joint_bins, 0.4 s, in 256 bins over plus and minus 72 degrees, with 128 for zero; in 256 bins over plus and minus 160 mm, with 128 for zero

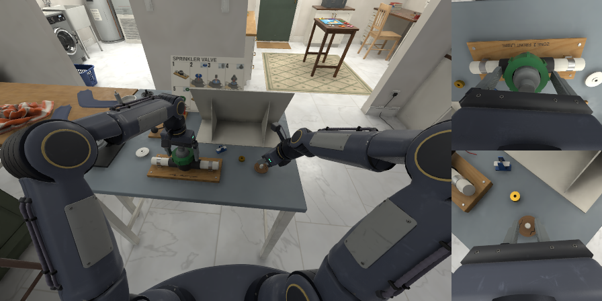R joints -2 16 -8 112 13 24 125, 506 -208 70, 48 31 -82, 55 -84 0, 33. L joints -12 40 6 75 -24 73 8, 543 113 87, 0 0 -100, 32 95 0, 105. Torso joints 389. Base. Head -6 46. Camera 53 -8 604, 69 -7 -72, -10 -100 0

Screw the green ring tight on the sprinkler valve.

128 128 128 128 128 128 128 76 119 128 112 128 138 126 209 243 129 128 128 128 128 128
